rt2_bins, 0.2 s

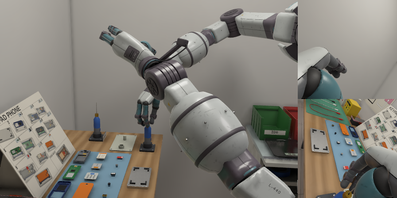R 632 -280 129, 0 -1 -100, 55 84 -1, 21, tips 21 37 153, 34 79 155, 9 79 155. L 633 106 516, 16 -99 0, -89 -14 -43, 119, tips 21 14 152, 30 -130 154, 6 -130 154. Base. Camera 423 1155 630, 14 -95 -27, -99 -15 2

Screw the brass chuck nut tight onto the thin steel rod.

0 128 127 128 128 129 172 210 128 128 128 128 128 128 128 128 128 128 128 128 128 128 128 0 128 128 128 128 128 128 128 128 128 128 128 128
